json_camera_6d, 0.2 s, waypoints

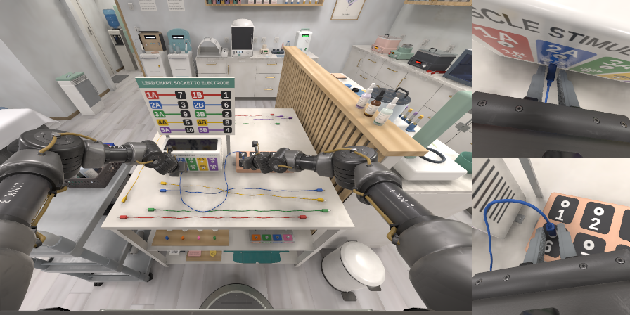R 45 12 866, -39 -5 92, 86 -36 35, 21. L -292 66 845, 0 20 98, 100 0 0, 21. Base. Head 0 45. Camera 693, 0 -71 -71
{"right": {"position": [0.045, 0.012, 0.866], "rotation": [-0.313, -0.932, -0.184, 0.864, -0.360, 0.353], "gripper": 0.021}, "left": {"position": [-0.292, 0.066, 0.845], "rotation": [0.002, -0.979, 0.203, 1.000, 0.003, 0.003], "gripper": 0.021}, "base": [0.000, 0.000, 0.000], "head": [0.000, 0.787]}

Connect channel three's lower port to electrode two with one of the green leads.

{"right": {"position": [0.055, 0.016, 0.852], "rotation": [-0.313, -0.932, -0.184, 0.864, -0.360, 0.353], "gripper": 0.021}, "left": {"position": [-0.294, 0.065, 0.831], "rotation": [0.003, -0.979, 0.202, 1.000, 0.003, 0.003], "gripper": 0.021}, "base": [0.000, 0.000, 0.000], "head": [0.002, 0.786]}
